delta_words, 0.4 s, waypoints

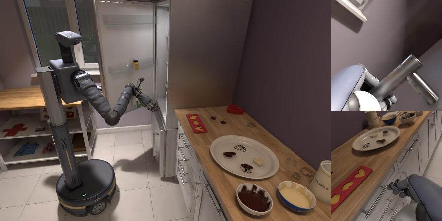R -68 612 1305, 66 64 40, 45 9 -89, 96, tips 15 -12 123, 21 106 124, 4 106 125, -13 107 122, -28 104 102. L -579 682 1796, 98 14 13, 14 0 -99, 0, tips 14 -51 120, 22 -52 126, 3 -45 122, -12 -45 119, -27 -54 108. Base. Camera 764, 1 45 89, 100 -2 0

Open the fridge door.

R left 1 up 1t500500500i500500500m500500500r500500500 L left 64 down 1 away 75 cw 3t508464472i496533481m502508495r500501500l500501500 B500500500
